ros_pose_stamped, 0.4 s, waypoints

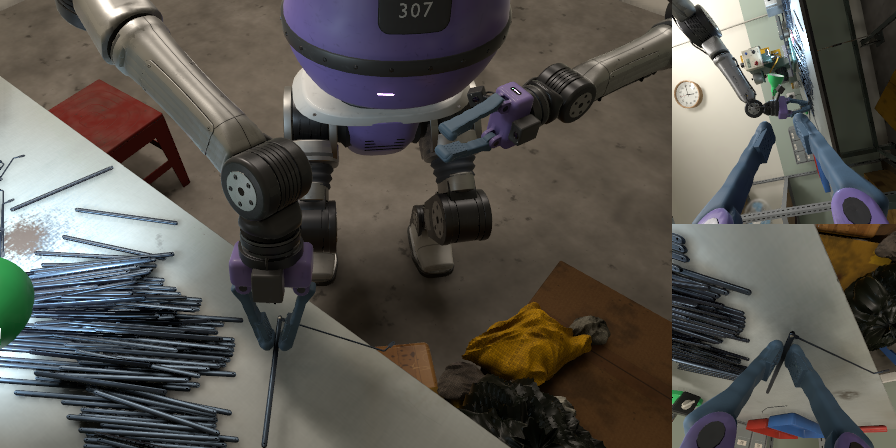R 655 -238 43, 31 -4 -95, 12 99 0, 5. L 411 12 112, 42 -91 -1, 0 0 -100, 25. Camera 1015 -196 669, -64 5 -76, 9 100 0
right_pose: {position: {x: 0.6546, y: -0.2379, z: 0.0430}, orientation: {x: 0.060, y: 0.986, z: -0.008, w: 0.157}}
right_gripper: {position: 0.0050}
left_pose: {position: {x: 0.4112, y: 0.0124, z: 0.1124}, orientation: {x: -0.154, y: 0.692, z: -0.689, w: 0.152}}
left_gripper: {position: 0.0250}

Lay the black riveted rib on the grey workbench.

right_pose: {position: {x: 0.6565, y: -0.2414, z: 0.0239}, orientation: {x: 0.047, y: 0.986, z: -0.006, w: 0.157}}
right_gripper: {position: 0.0000}
left_pose: {position: {x: 0.4111, y: 0.0124, z: 0.1124}, orientation: {x: -0.154, y: 0.692, z: -0.689, w: 0.152}}
